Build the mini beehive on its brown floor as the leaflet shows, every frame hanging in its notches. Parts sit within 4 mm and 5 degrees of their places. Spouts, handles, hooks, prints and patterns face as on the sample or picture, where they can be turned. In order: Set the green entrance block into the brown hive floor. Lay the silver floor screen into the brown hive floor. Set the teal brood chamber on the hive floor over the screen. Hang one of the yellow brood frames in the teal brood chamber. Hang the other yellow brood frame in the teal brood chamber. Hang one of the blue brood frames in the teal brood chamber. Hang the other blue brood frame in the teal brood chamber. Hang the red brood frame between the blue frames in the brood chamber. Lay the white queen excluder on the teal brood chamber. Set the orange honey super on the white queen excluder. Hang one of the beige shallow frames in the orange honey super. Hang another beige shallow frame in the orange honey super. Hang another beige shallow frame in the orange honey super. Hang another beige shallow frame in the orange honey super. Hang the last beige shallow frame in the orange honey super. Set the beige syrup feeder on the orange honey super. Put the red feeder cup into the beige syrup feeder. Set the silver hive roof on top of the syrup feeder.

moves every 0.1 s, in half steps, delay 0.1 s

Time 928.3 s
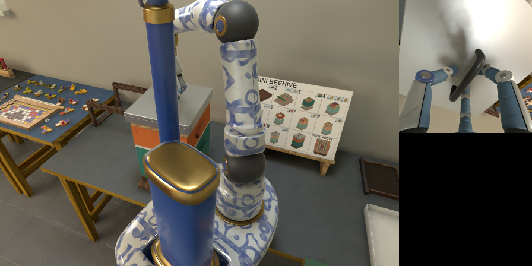C539 R477622460500600499406500533031t500477646i521512646m480511646e522540396

R497462500
R497460500
R500464500
R502452497
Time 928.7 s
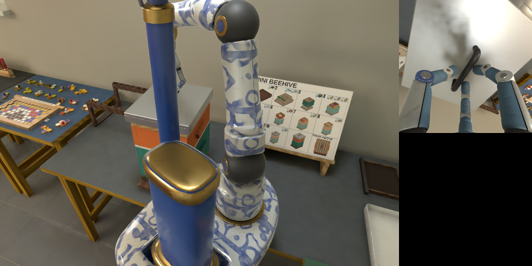C539 R476615460500600500406500534031t500476646i521512646m480512646e522540395

R507438488t500497500i502501500m497502500
R522440464t500491500i507504500m492505500
R537450442t500486500i512507500m487507500
R542456432t500483500i515509500m485509500
